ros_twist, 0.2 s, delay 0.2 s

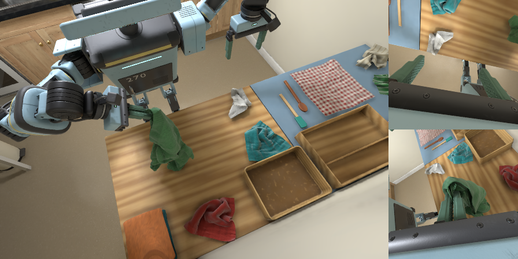R 468 -40 1238, 2 72 -69, 96 -20 -18, 4. L 357 349 1257, 0 0 -100, 0 -100 0, 110. Base. Camera 814 3 1704, -45 13 -88, 37 93 -5

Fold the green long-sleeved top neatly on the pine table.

right_twist: {linear: {x: 0.018, y: 0.005, z: 0.170}, angular: {x: 0.36, y: -0.24, z: 0.19}}
right_gripper: {position: 0.004}
left_twist: {linear: {x: 0.000, y: 0.000, z: 0.000}, angular: {x: 0.00, y: 0.00, z: 0.00}}
left_gripper: {position: 0.110}
cmd_vel: {linear: {x: 0.000, y: 0.000}, angular: {z: 0.00}}
